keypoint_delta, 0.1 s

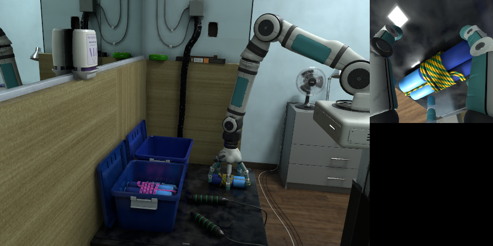R 217 616 1314, 0 100 0, 15 0 99, 150, tips 0 -83 147, 79 -26 147, 49 67 147, -49 67 147, -79 -26 147. Camera 656, 1 27 96, 100 -4 0

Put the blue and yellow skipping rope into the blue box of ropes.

R501519500501500517496500483t500509500i490503500m494491500r506491500l510503500
